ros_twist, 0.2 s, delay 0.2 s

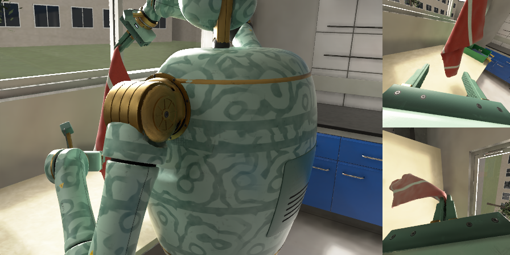R 512 -173 604, 72 15 -67, 65 18 74, 3. L 394 77 325, 62 -74 -25, -76 -64 0, 80. Base. Camera -388 700 684, 55 -79 -27, -82 -58 3

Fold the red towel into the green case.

right_twist: {linear: {x: 0.000, y: 0.000, z: 0.000}, angular: {x: 0.00, y: 0.00, z: 0.00}}
right_gripper: {position: 0.000}
left_twist: {linear: {x: 0.000, y: 0.000, z: 0.000}, angular: {x: 0.00, y: 0.00, z: 0.00}}
left_gripper: {position: 0.080}
cmd_vel: {linear: {x: 0.000, y: 0.000}, angular: {z: 0.00}}
